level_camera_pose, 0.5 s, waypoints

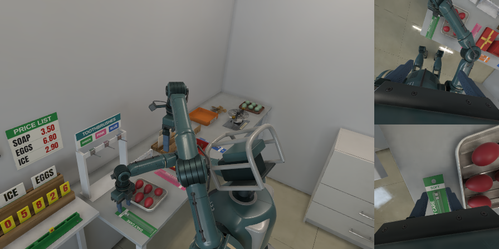R -230 995 896, 0 100 0, 55 0 83, 44. L -11 564 850, 0 100 0, 39 0 92, 110. Base. Camera 1040, 4 50 87, 100 -8 0
R443749474500600500555500583044 L497641463500600500539500592110 B500500500

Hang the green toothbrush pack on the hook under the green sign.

R451750468500600500556500583044
